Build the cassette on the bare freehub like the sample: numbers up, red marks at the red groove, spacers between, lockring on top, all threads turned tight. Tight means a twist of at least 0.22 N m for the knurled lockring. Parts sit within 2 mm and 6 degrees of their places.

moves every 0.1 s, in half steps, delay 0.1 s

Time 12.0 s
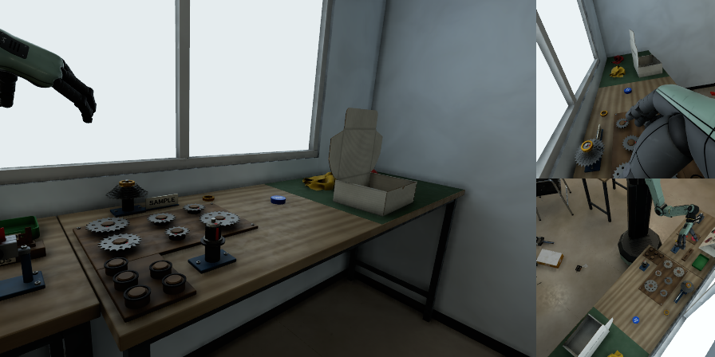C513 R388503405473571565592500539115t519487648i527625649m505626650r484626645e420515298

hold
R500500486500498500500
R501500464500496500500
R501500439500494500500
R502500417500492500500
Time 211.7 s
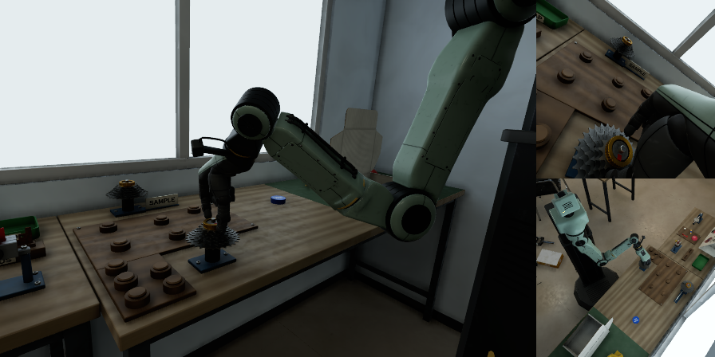C513 R475558402499600502447497585035t519518648i519594650m508552589r487549579e568544391

R498480499498500499500m500501501
R497462497496500500500
R501458498493500506500
R505460502489498510500
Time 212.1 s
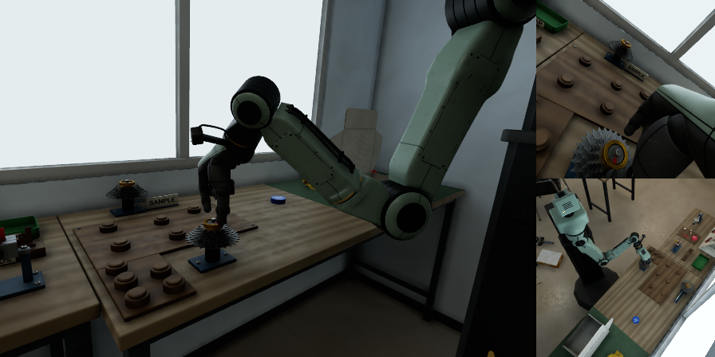C513 R474553401498600500447499585036t519518648i519594650m508553590r487548579e566543390

R509466504485496518500
R512472503482496525500
R514474504481498529500
R514474504481498529500
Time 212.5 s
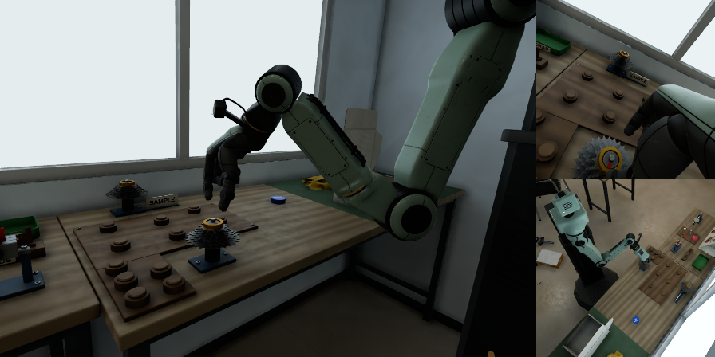C513 R476545401483598488445501583036t519518648i519594650m508553590r487548579e570544392

R514476504481496529500
R514476504481496529500
R512474503478496530500
R511476505478496530500
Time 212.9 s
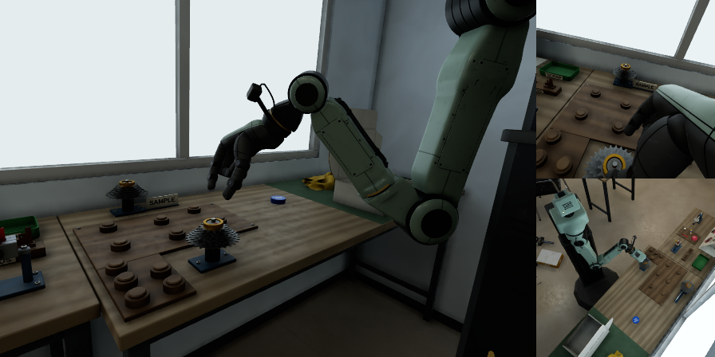C513 R478539402463589473442501582036t519518648i519594650m508553590r487548579e582546395

R511478505481498529500
R510480502484498526500
R508484501486498520500
R506490501490498513500
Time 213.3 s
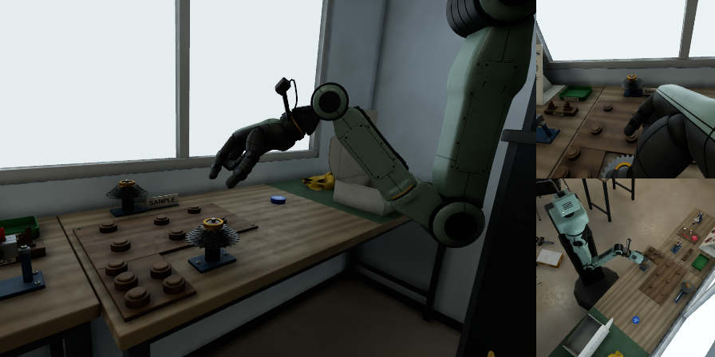C513 R479533402447575460440500580036t519518648i519594650m508553590r487548579e596547395

R502496501495500506500
hold
R500500500
hold
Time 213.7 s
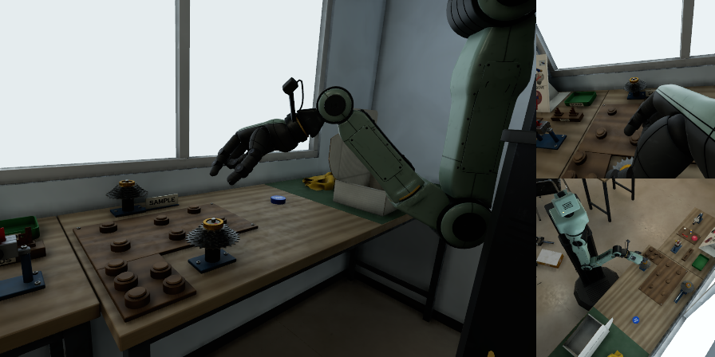C513 R480532402444571457440500580036t519518648i519594650m508553590r487548579e600547395

hold
hold
hold
hold
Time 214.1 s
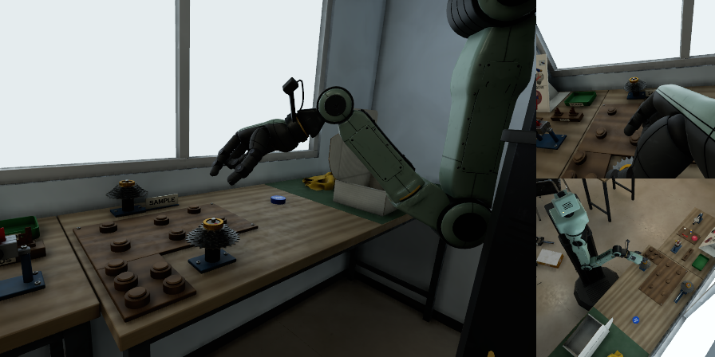C513 R480532402444571457440500580036t519518648i519594650m508553590r487548579e600547395

hold
hold
hold
hold
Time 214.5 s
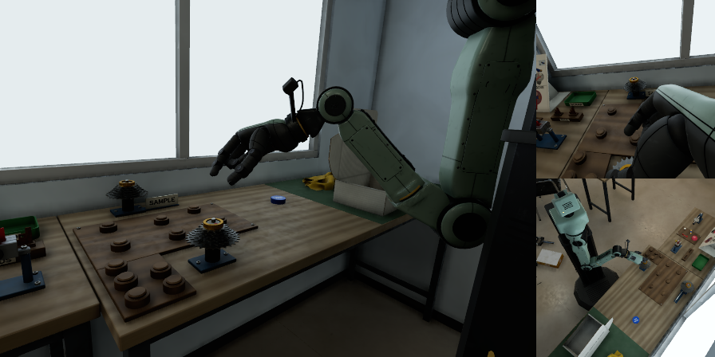C513 R480532402444571457440500580036t519518648i519594650m508553590r487548579e600547395

done
